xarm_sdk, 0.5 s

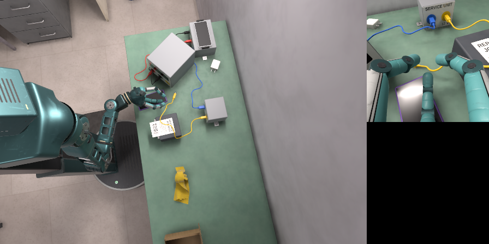R 375 163 83, 89 -21 -40, -41 -75 -52, 29, tips 0 -23 153, 20 12 153, -20 11 152. Base. Camera 419 -197 1253, 4 19 -98, 98 -19 0
arm.set_servo_cartesian([375.1, 162.9, 82.9, -127.7, -48.8, -72.9])
arm.set_gripper_position(169)
arm.move_thumb(0.0, -23.1, 152.7)
arm.move_index(20.0, 11.5, 152.8)
arm.move_middle(-19.8, 11.4, 152.2)
base.move(0.0, 0.0, 0.0)

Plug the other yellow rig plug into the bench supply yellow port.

arm.set_servo_cartesian([378.6, 166.5, 90.9, -129.9, -35.6, -72.0])
arm.move_index(20.0, 11.1, 152.8)
arm.move_middle(-19.4, 11.8, 152.2)
base.move(-0.2, 0.0, 0.0)
